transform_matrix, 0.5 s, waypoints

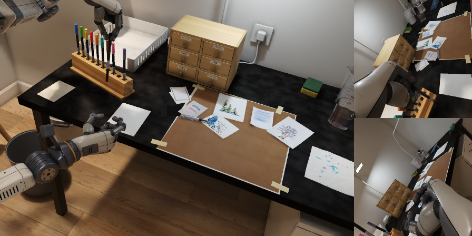R 386 229 128, -24 97 4, 97 24 0, 11, tips 18 29 107, 17 65 108, 6 44 74, -10 40 66, -22 39 59. L 277 415 260, 1 0 -100, -77 -64 -1, 0, tips 15 -39 124, 24 -55 126, 6 -50 125, -11 -43 56, -22 -41 51. Camera 757 -354 712, -22 73 -64, 92 37 11
right matrix: 0.009 0.970 -0.244 0.386 -0.042 0.244 0.969 0.229 0.999 0.001 0.043 0.128; gripper: 0.011; thumb: 0.018 0.029 0.107; index: 0.017 0.065 0.108; middle: 0.006 0.044 0.074; ring: -0.010 0.040 0.066; little: -0.022 0.039 0.059
left matrix: 0.638 -0.770 0.007 0.277 -0.770 -0.638 -0.001 0.415 0.006 -0.005 -1.000 0.260; gripper: 0.000; thumb: 0.015 -0.039 0.124; index: 0.024 -0.055 0.126; middle: 0.006 -0.050 0.125; ring: -0.011 -0.043 0.056; little: -0.022 -0.041 0.051

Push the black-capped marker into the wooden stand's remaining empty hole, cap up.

right matrix: 0.009 0.970 -0.244 0.386 -0.042 0.244 0.969 0.230 0.999 0.001 0.043 0.128; thumb: 0.017 0.028 0.106; little: -0.021 0.039 0.059
left matrix: 0.857 -0.516 -0.004 0.258 -0.516 -0.857 0.010 0.481 -0.009 -0.007 -1.000 0.263; thumb: 0.017 -0.045 0.122; index: 0.022 -0.047 0.123; middle: 0.006 -0.048 0.124; little: -0.021 -0.041 0.052
